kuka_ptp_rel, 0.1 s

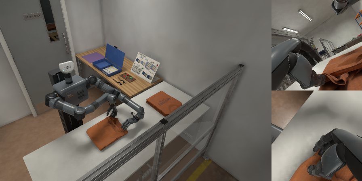R joints 85 1 -80 87 81 -86 21, 361 193 861, -8 -62 -78, 13 77 -63, 37, tips 17 20 124, 26 73 125, 6 74 124, -15 73 121. L joints 42 39 -23 49 137 -91 -86, 595 169 867, -10 -79 -61, -9 61 -78, 37, tips 17 -20 123, 26 -73 124, 6 -74 124, -15 -73 121. Torso joints 606. Base. Camera 1416 -650 2195, -51 61 -60, 75 66 2

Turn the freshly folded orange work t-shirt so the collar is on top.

R: PTP_REL {A1 -0.88, A2 0.81, A3 0.38, A4 1.12, A5 -1.26, A6 2.15, A7 0.12}
R: GRIP(36.7)
L: PTP_REL {A1 0.48, A2 0.50, A3 -0.01, A4 -0.52, A5 -0.63, A6 -0.50, A7 0.09}
L: GRIP(36.5)
